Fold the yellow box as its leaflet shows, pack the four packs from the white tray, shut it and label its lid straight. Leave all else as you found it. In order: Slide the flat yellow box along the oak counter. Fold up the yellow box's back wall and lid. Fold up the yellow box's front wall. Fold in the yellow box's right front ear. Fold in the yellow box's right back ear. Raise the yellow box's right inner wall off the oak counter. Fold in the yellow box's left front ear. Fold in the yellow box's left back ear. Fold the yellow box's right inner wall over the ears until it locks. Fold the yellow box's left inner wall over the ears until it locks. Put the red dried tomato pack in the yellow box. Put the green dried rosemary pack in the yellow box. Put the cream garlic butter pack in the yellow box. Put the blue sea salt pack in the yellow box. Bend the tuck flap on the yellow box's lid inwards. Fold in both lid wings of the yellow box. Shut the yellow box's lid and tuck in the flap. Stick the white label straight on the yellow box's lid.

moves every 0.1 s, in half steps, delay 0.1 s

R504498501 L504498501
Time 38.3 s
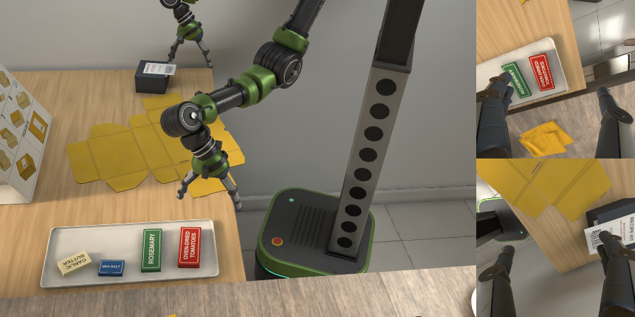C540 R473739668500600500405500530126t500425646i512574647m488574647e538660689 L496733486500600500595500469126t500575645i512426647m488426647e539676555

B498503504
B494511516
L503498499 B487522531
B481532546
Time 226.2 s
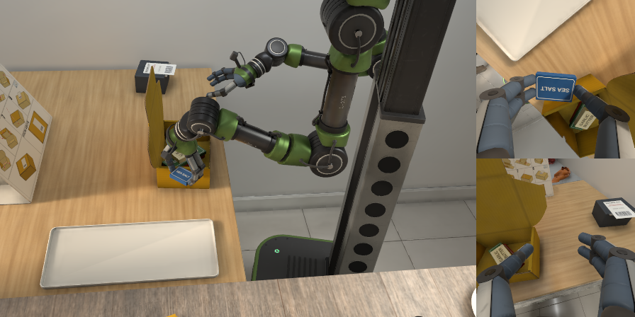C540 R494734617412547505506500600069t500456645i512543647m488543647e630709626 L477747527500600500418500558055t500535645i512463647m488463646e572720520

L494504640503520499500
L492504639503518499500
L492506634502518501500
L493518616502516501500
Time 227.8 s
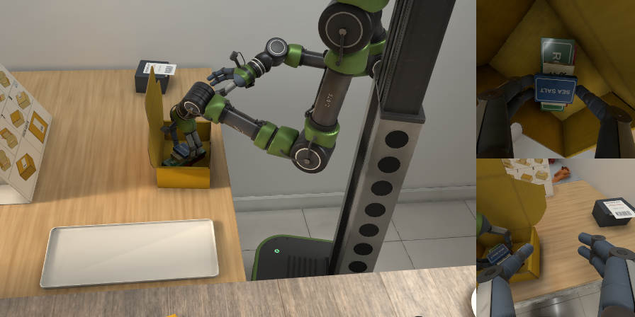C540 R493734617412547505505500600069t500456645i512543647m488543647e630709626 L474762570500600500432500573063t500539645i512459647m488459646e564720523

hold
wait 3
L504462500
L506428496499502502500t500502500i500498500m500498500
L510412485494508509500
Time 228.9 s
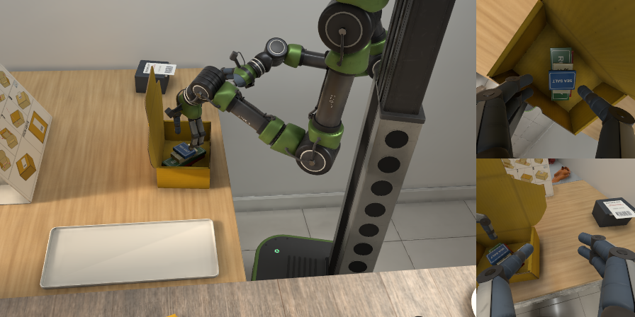C540 R493734617412547505505500600069t500456645i512543647m488543647e630709626 L476746564487599495440496580069t500543645i512457647m488457646e567720521

R498490493513494501500 L530468426475538546500
R497486490521488502500 L528470425475538546500
R494482487529484503500 L526470424475536548500
R490476481537480504500 L521474420475530548500
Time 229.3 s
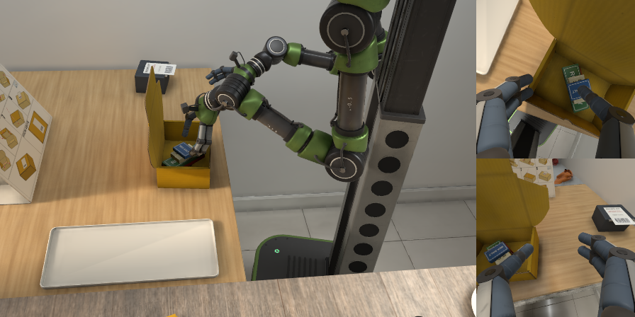C540 R493733616411546505501491600069t500456645i512543647m488543647e629710628 L481740551458590487462495592069t500543645i512457647m488457646e585719514

R487472478545476505500 L515476413476520551500
R486470475552472505500 L503482405477506551500
R484466474556470505500 L496486402480496550500
R484466474557470503500 L492490413485490543500
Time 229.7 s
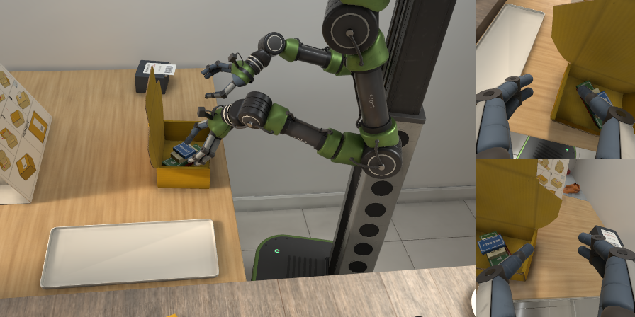C540 R491728612409542504487464592069t500456645i512543647m488543647e625712631 L482736535432571482473499596069t500544645i512457647m488457646e606713512

R483464472557470503500 L492492428488490536500
R479464466557470503500 L493496452492492525500
R473462459555470502500 L496498473
R464462449554472500500 L498500488498498506500
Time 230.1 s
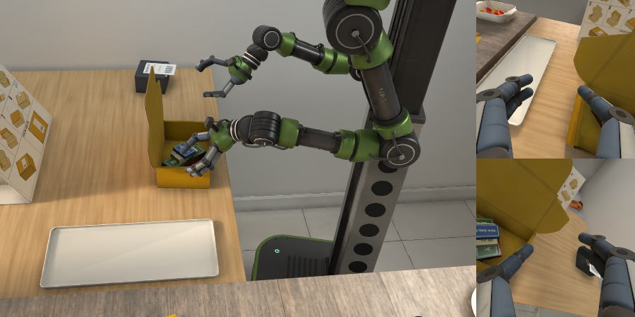C540 R487722606408539501473434570069t500456645i512543647m488543647e615715635 L481734523420554474468499595069t500544645i512457647m488457646e616709518

R459460441552474499500
R451458429550476498500
R447456423549478496500
R441454416547480495500
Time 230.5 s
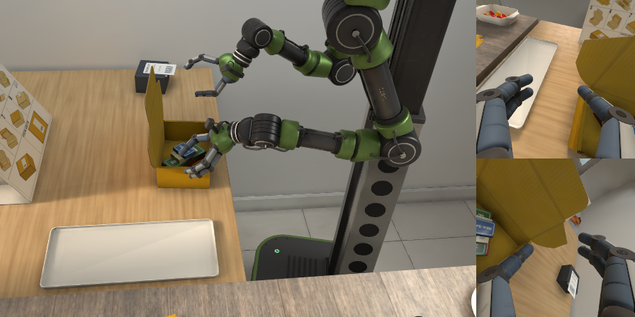C540 R480715595408539498464416541069t500456645i512543647m488543647e597719634 L480734522420553473468500595069t500544645i512457647m488457646e617708519

R440452414545480494500
R438452411545480494500
R443454417543480495500
R463468442531486497500
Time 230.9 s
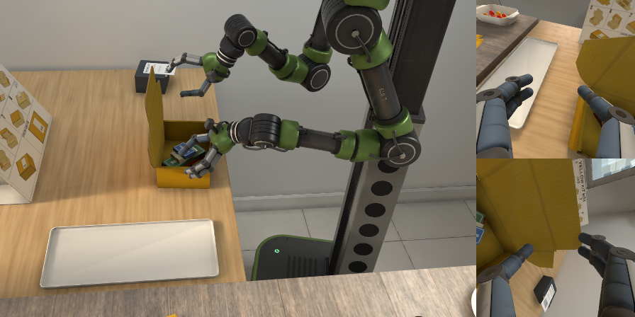C540 R468707580409542499458410511069t500456645i512543647m488543647e573719621 L480734522420553473468500595069t500544645i512457647m488457646e617708518

R483484472
hold
hold
hold
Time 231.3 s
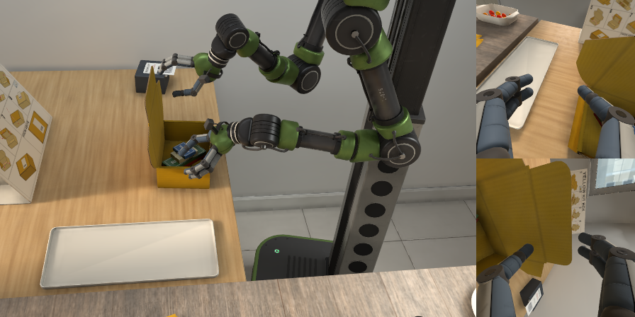C540 R465704574410543499457410499069t500456645i512543647m488543647e564716614 L480734522420553473468500595069t500544645i512457647m488457646e617708518

hold
hold
L499498502
R497498501 L497498501 B498500500
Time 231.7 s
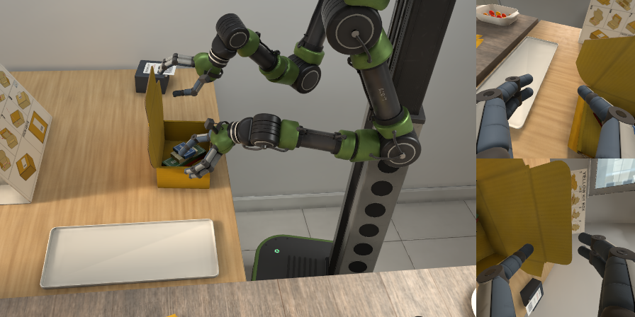C540 R465704574410543499457410499069t500456645i512543647m488543647e564716614 L480734522420553473468500595069t500544645i512457647m488457646e617708518

R493498502 L493498502 B496499500
R488498502 L488498502 B494499500
R486498503 L486498503 B492499501
R481498503 L481500503 B490499501
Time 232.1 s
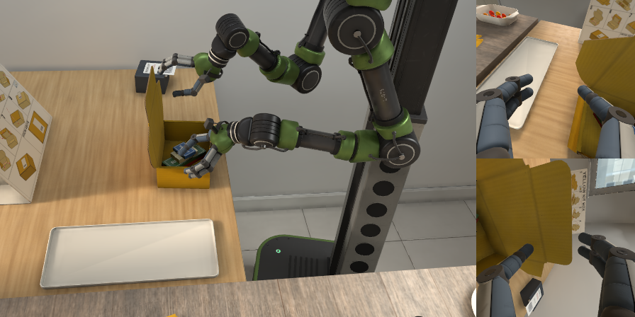C540 R465704575410543499457410499069t500456645i512543647m488543647e564716614 L480734522420553473468500595069t500544645i512457647m488457646e617709519

R476498501 L476500501 B488498501
R474498500 L472498500 B487498500
R471498503 L470498501 B486498501
R468498505 L467498502 B485498501
